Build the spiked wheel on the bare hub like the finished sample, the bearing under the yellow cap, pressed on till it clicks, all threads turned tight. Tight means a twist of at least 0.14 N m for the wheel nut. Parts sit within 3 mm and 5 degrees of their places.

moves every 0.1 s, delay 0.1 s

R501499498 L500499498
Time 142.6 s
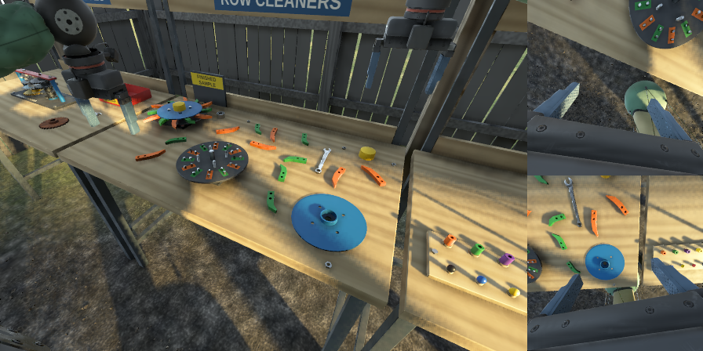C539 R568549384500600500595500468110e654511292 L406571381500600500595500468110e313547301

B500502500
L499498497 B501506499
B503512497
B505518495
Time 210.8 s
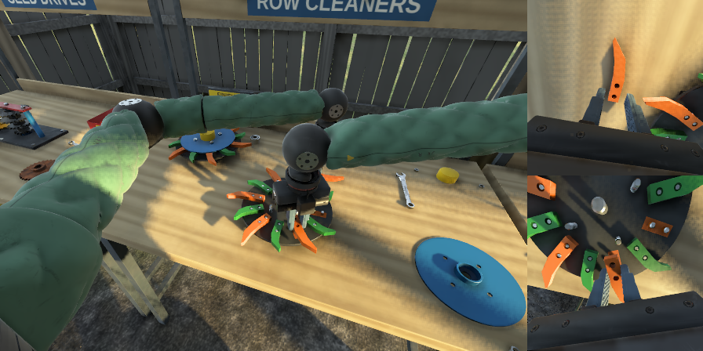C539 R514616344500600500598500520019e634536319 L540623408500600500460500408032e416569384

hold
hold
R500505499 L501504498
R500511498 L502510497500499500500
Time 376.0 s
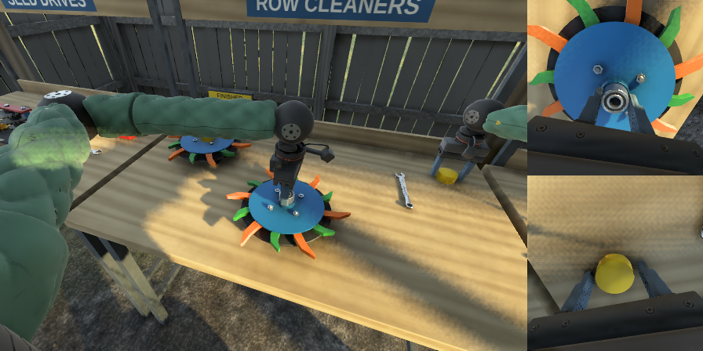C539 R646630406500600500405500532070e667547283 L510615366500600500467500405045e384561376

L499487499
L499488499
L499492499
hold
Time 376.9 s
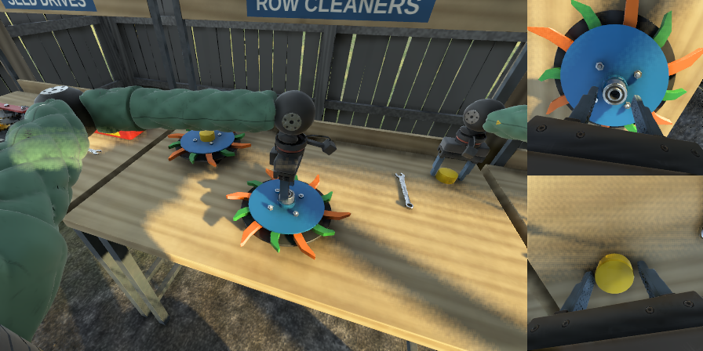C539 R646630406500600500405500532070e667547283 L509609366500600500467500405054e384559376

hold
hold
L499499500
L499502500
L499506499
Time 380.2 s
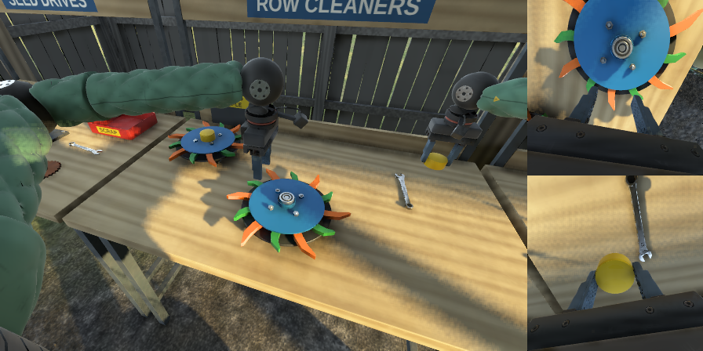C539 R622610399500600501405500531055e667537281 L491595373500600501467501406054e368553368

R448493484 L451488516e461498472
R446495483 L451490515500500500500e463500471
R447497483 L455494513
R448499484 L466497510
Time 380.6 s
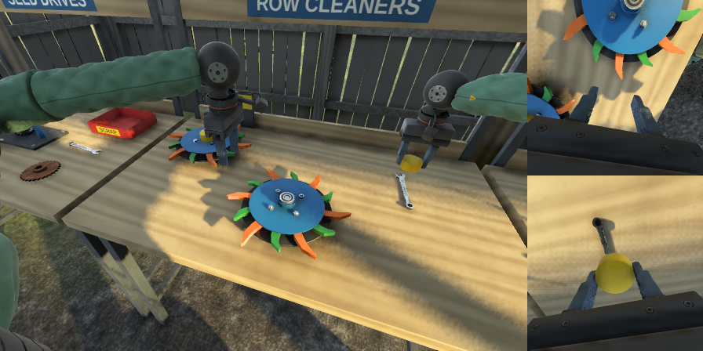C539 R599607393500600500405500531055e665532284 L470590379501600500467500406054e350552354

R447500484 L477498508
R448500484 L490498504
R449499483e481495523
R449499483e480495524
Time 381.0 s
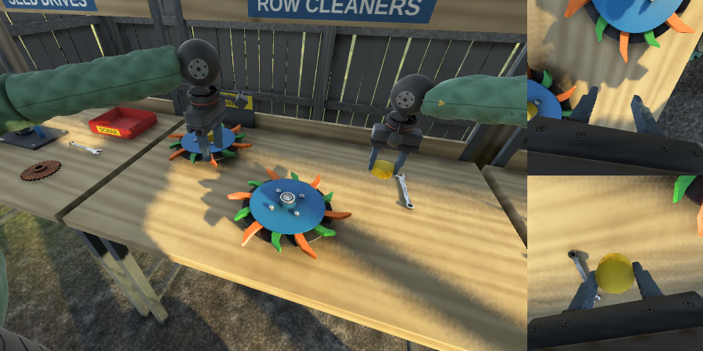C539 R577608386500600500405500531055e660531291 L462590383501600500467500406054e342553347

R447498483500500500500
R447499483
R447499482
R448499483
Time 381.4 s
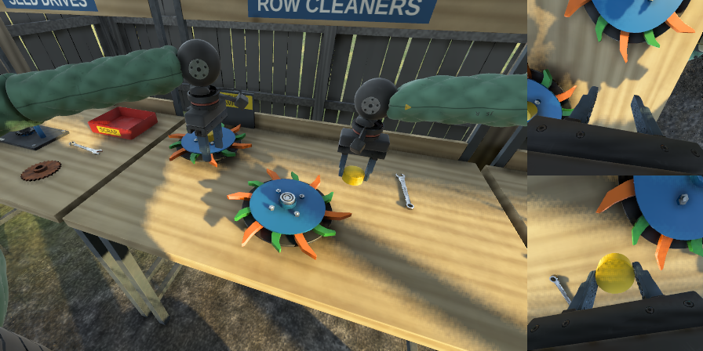C539 R556608380501600500405500531055e652528301 L462590383500600500467500406054e342553347

R447499483e470497528
R447499483e467497529 L501499498
R447498483e467498528
R449498483e465499528
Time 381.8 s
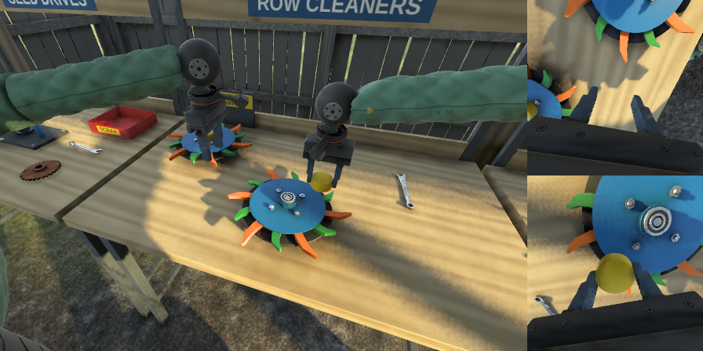C539 R530608372500600500405500531055e640525311 L462590382500600500467500406054e342553347

R452500484e466501526
R463503487e472504521
R477505492
R490503495
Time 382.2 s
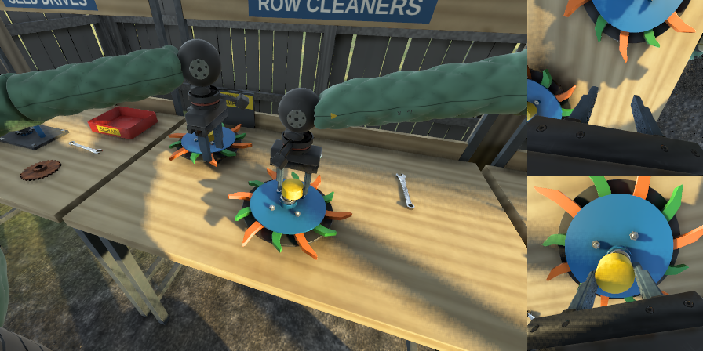C539 R513608367501600500405501531055e627523321 L462590382500600500467500406054e343553347

hold
R501499499
hold
hold
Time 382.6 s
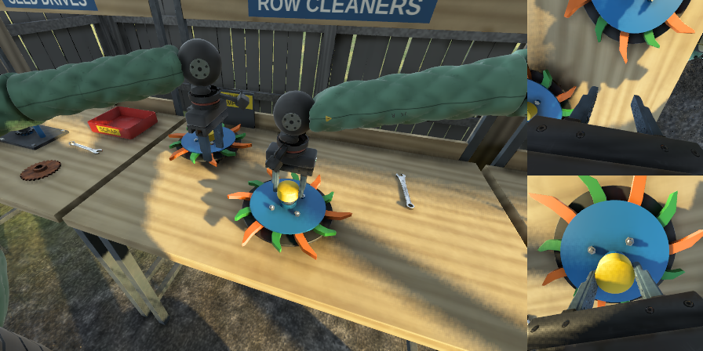C539 R510610366500600500405500531055e625524323 L462590382500600500467500406054e343553347

hold
L501498499
R502499499 L502498499
hold
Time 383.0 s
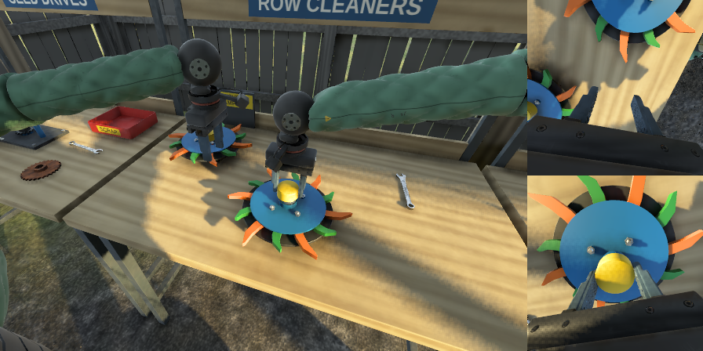C539 R510610366500600500405500531055e625524323 L462590382500600500467500406054e343553347

hold
hold
R501505498
R501511499
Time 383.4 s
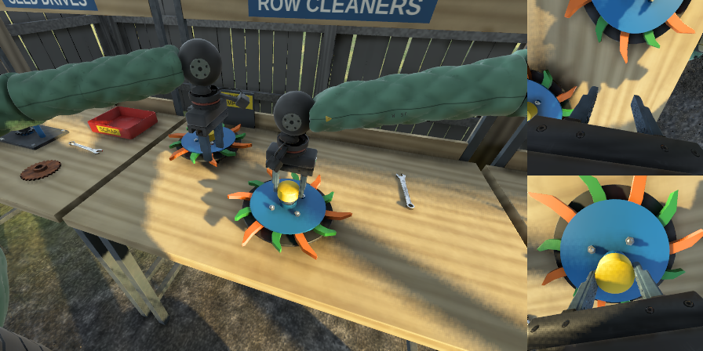C539 R511610366500600500405500531055e625524323 L462590382500600500467500406054e343553347

R501511499
R501508499
L501498498
R500500498
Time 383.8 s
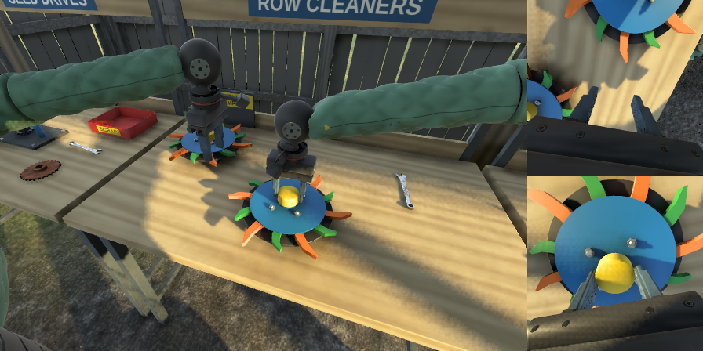C539 R511615366500600500405500531055e625526323 L463590382500600500467500406054e343553347

hold
hold
R501502499
R501505499
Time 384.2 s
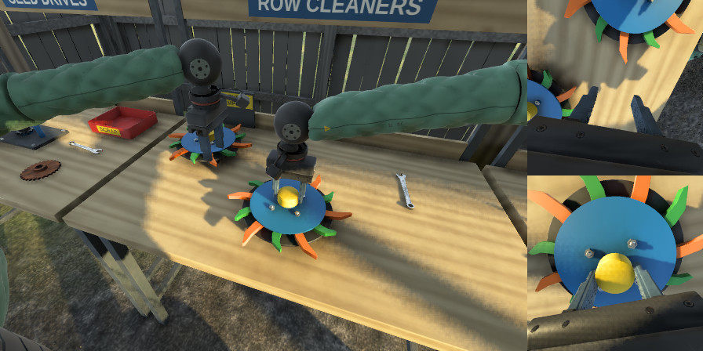C539 R511615366500600500405500531055e625527323 L463590382500600500467500406054e343553347

R500507499
R500508499
R500508498
R501511498
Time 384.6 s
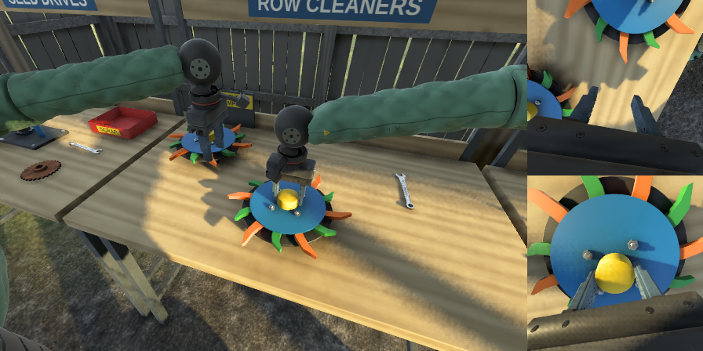C539 R511617367500600500405500531055e625528324 L463590382500600500467500406054e343553347

hold
hold
R501506498
R501501498
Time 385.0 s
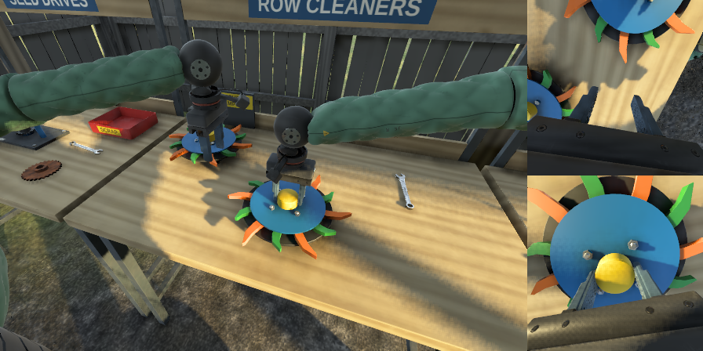C539 R511617367500600500405500531055e625529325 L463590383500600500467500406054e343553348

R501499498
R500497498
hold
hold
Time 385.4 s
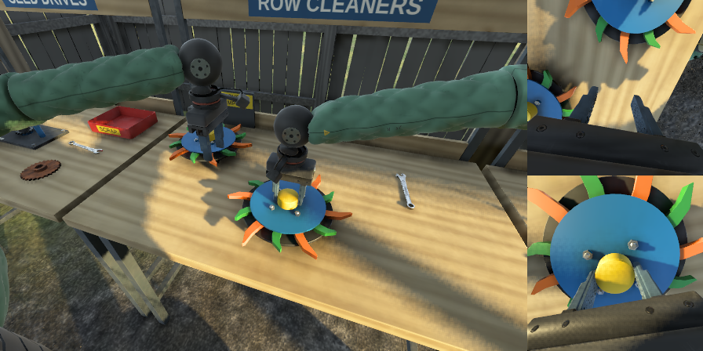C539 R511617366500600500405500531055e625528324 L463590382500600500467500406054e343553347

hold
hold
R500498498500500500500
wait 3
R501498498500500500515
hold
R501497498
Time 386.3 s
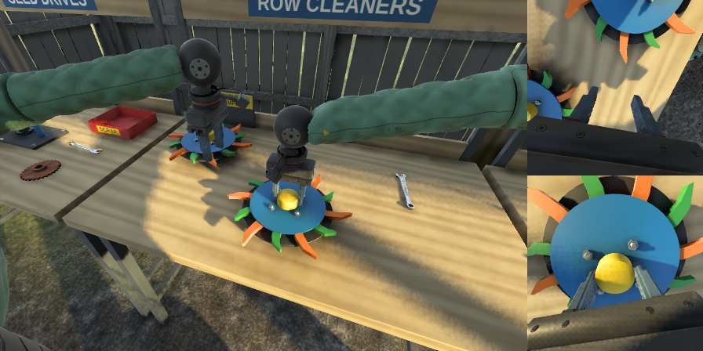C539 R511617366500600500405500531061e625528324 L463590382500600500467500406054e343553347

hold
R501495499
R501488499
R503478498
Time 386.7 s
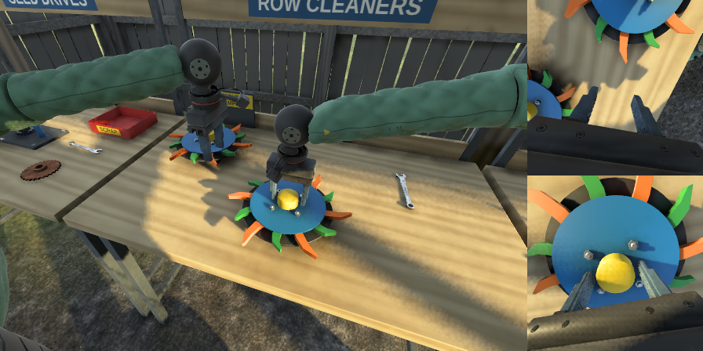C539 R511616366500600500405500531070e625528324 L463590382500600500467500406054e343553347

R509466494
R518460489
R529462484
R538469480
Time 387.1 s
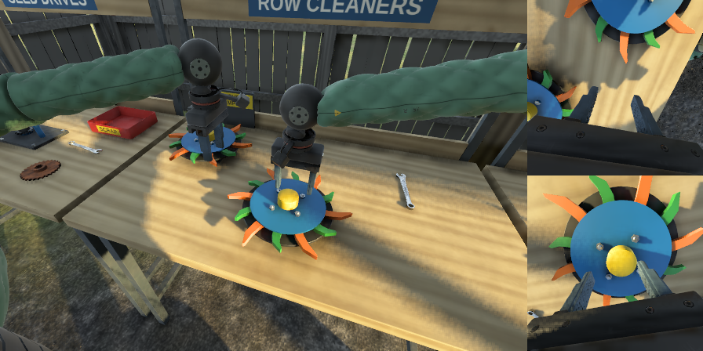C539 R515604364500600501405500531070e630521318 L463590382500600500467500406054e343553347

R542477478e534493468
R544482477499500500500e536495465
R546486476e536500463
R546489475e536504462
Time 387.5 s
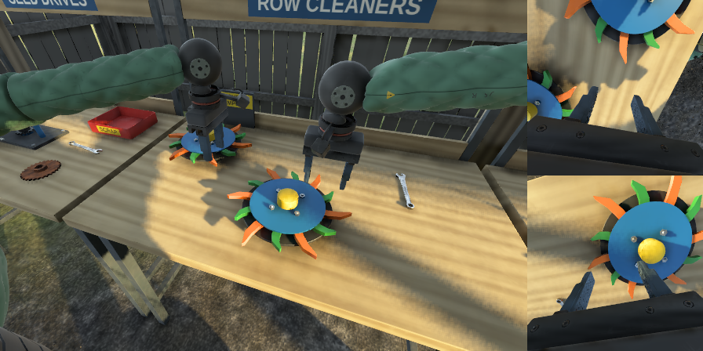C539 R530594357500600501405500531070e645517303 L463590382500600500467500406054e343553347

R545493476e534507462
R540495479e529507465
R530497484
R517498490
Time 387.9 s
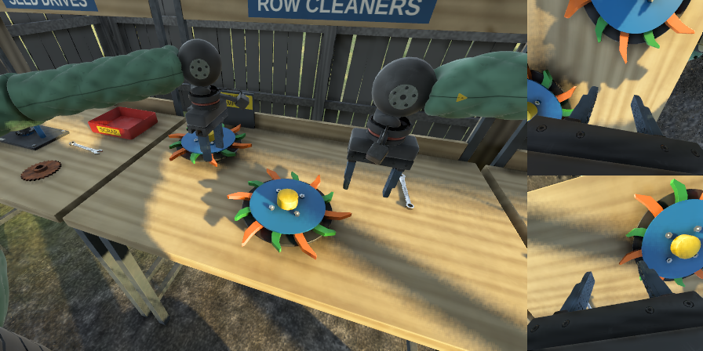C539 R551590346500600500405500531070e660518285 L462590383500600500467500406054e342553347

R507499495
R502499498
hold
hold
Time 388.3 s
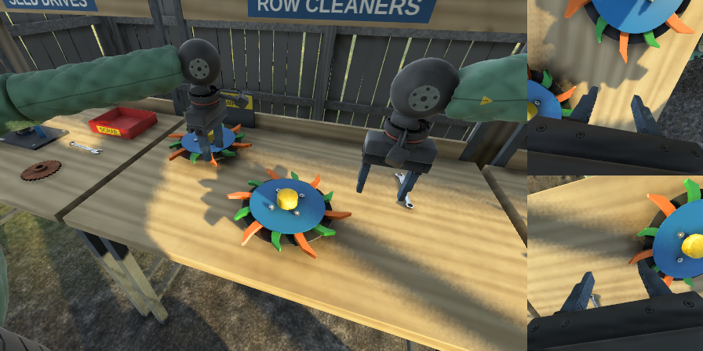C539 R555590344500600500405500531070e663519281 L462590383500600500467500406054e342553347

hold
hold
hold
hold
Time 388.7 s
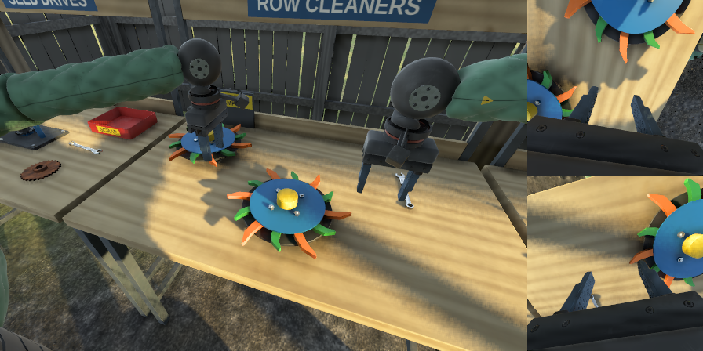C539 R555590344500600500405500531070e664519281 L462590383500600500467500406054e342553347

hold
hold
hold
hold
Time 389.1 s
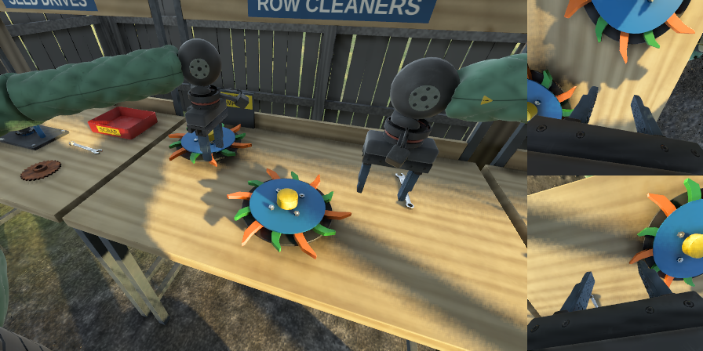C539 R555590344500600500405500531070e664519281 L462590383500600500467500406054e342553347

hold
hold
hold
hold
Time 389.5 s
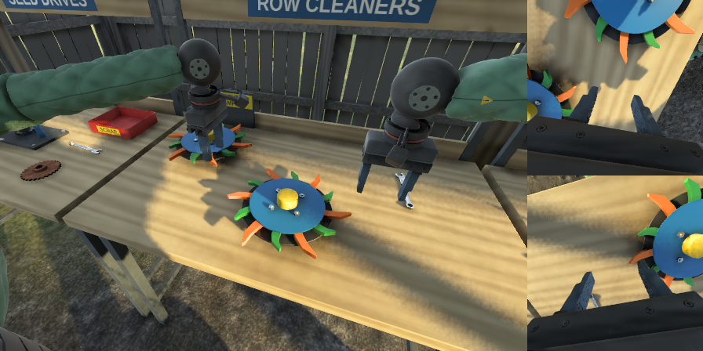C539 R555590344500600500405500531070e664519281 L462590383500600500467500406054e342553347

done
